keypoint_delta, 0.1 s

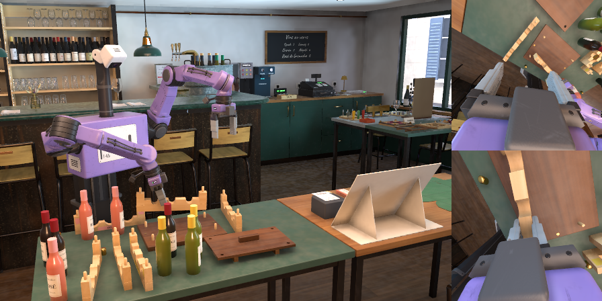R -271 582 1644, 27 96 11, 17 7 -98, 24. L -12 308 1676, 0 100 0, -70 0 -71, 94. Base. Camera 1507, 0 22 98, 100 2 0

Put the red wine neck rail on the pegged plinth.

R506528507512500478511494527 L500500500 B500500500
